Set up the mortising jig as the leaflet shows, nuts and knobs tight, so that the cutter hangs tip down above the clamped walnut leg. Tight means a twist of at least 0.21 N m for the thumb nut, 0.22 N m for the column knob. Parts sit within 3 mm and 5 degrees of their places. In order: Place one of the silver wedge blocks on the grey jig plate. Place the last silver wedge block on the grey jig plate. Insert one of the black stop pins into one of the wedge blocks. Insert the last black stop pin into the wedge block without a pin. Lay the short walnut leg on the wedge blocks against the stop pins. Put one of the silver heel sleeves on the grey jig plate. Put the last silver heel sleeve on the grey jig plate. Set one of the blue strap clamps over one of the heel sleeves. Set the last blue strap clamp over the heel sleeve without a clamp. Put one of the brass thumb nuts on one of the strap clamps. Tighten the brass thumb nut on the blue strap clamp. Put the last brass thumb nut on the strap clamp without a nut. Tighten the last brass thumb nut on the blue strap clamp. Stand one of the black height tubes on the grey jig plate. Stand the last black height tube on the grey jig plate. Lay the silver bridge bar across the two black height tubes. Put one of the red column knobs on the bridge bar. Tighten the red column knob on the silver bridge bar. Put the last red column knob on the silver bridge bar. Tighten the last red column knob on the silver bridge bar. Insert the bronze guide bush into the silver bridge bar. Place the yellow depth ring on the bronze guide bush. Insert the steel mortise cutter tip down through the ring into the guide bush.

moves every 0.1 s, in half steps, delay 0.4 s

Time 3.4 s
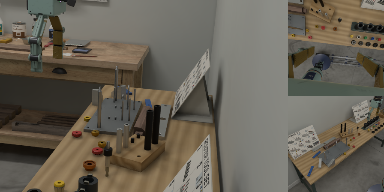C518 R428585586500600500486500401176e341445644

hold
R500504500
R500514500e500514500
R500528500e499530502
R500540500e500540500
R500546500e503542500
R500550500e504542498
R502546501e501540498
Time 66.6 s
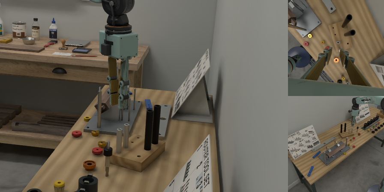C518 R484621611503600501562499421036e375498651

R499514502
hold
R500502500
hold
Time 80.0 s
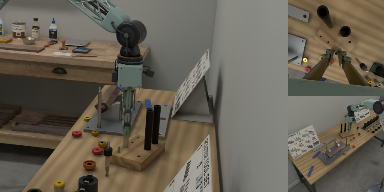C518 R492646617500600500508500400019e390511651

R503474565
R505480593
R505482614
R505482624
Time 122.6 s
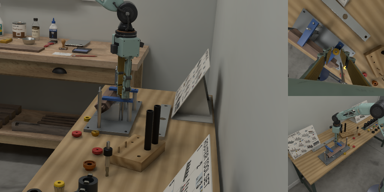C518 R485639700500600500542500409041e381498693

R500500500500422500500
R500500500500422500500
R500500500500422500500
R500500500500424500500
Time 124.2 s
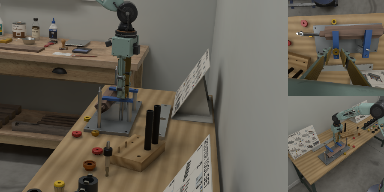C518 R485638700500600500524500597041e381498693

hold
hold
R500500500500512500500
R500500500500530500500
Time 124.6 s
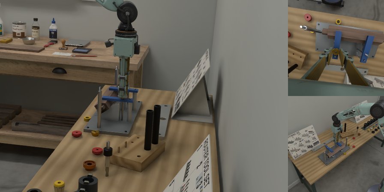C518 R485638700500600500512500599031e381498693

R500500500500550500500
R500500500500566500500
R500500500500576500500
R500500500500578500500
R500500500500578500500
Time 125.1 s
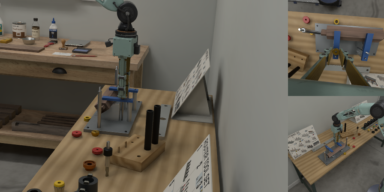C518 R485638700500600500523500597031e381498693

R500500500500578500500
R500500500500578500500
R500500500500578500500
R500500500500578500500
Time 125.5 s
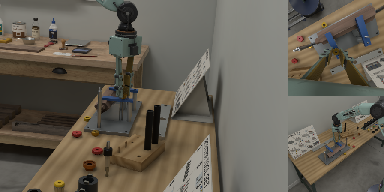C518 R485639700500600500571500570031e381498693

R500500500500576500500
R498500499500578500500
R498500499500578500500
R498500499500578500500
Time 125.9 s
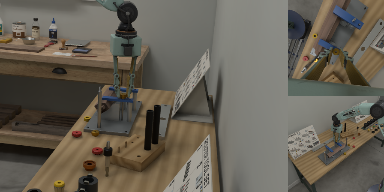C518 R485639700500600500599500517031e381498693

R500500500500578500500
R498500499500578500500
R498500499500578500500
R498500499500578500500
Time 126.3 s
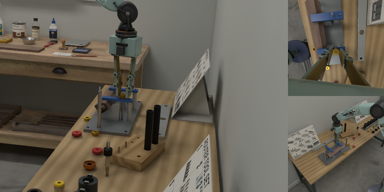C518 R485639700500600500591500458031e381498693

R499500502500578500500
R497500500500578500500
R498500499500578500500
R498500499502578501500
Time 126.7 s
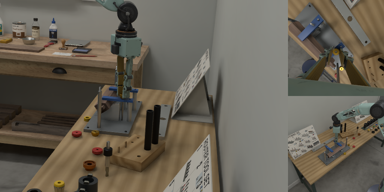C518 R485639700500600500550500414031e381498693

R499500502502578501500
R499500502500578500500
R499500502500576500500
R498500499502578501500
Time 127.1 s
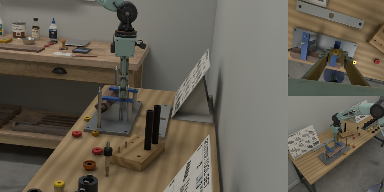C518 R485639700501600500492500400031e381498693

R500500500502578501500
R499500502500578500500
R499500502500578500500
R499500502500578500500
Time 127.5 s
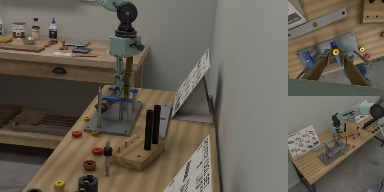C518 R485639700500600500443500418031e381498693

R499500502500578500500
R499500502500578500500
R500500500503578500500
R500500500501578498500
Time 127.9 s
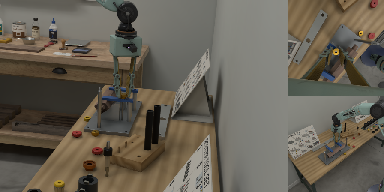C518 R485639700500600500404500473031e381498693

R500500500500578500500
R499500502500578500500
R499500502500576500500
R499500502500574500500
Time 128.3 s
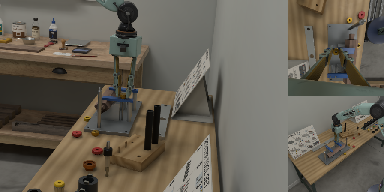C518 R485639700500600500403500525031e381498693

R500500500500562500500
R500500500500546500500
R500500500500526500500
hold
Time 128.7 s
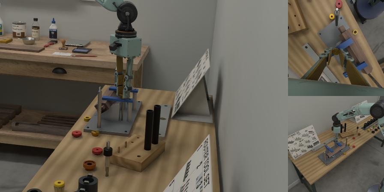C518 R485639700500600500441500580031e381498693

hold
R500500500500498500515
R500500500500500500510
hold
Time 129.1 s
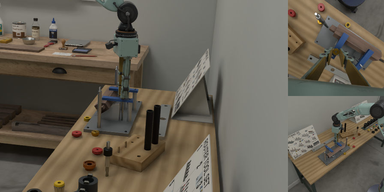C518 R485639700500600500473500596031e381498693

hold
R500500500500494500500
R500500500500478500500
R500500500500458500500
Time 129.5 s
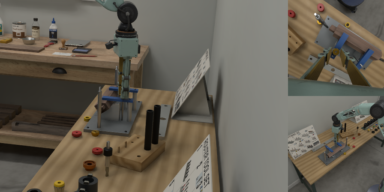C518 R485639700500600500473500596044e381498693

R500500500500440500500
R500500500500426500500
R500500500500422500500
R500500500500422500500
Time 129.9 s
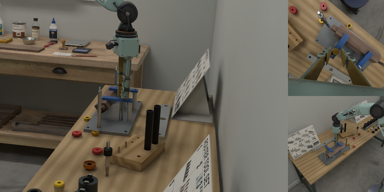C518 R485639700500600500462500593041e381498693

R500500500500422500500
R500500500500422500500
R500500500500422500500
R500500500500422500500
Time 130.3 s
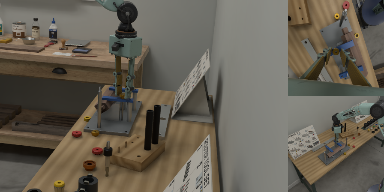C518 R485639700500600500419500558041e381498693

R500500500500422500500
R500500500500424500500
R500500500500424500500
R500500500500422500500
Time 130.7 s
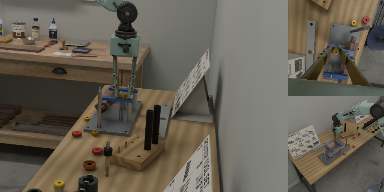C518 R485639700500600500400500501041e381498693

R500500500500422500500
R500500500500422500500
R500500500500422500500
R500500500500422500500
